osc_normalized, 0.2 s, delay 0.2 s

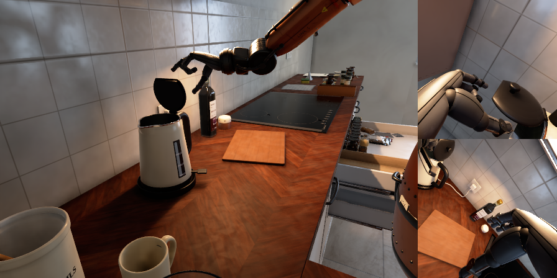R 514 -168 419, 0 0 -100, 100 0 0, 81, tips 13 -10 103, 18 89 104, 3 90 105, -11 90 102. L 743 131 317, 67 29 -69, -68 -13 -72, 48, tips 13 2 104, 13 -81 105, 5 -37 62, -8 -34 55. Camera 306 717 422, 49 -79 -37, -86 -52 -5

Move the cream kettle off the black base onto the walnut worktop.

[0.000, 0.000, 0.000, 0.000, 0.000, 0.000, -1.00, 0.000, 0.000, 0.000, 0.000, 0.000, 0.000, 0.000, 0.000, 0.000, 0.000, 0.000, 0.000, -0.017, 0.092, -0.045, -0.064, 0.204, -0.078, -0.19, 0.000, 0.000, 0.000, 0.000, 0.000, 0.000, 0.000, 0.000, 0.000, 0.000, 0.000, 0.000]
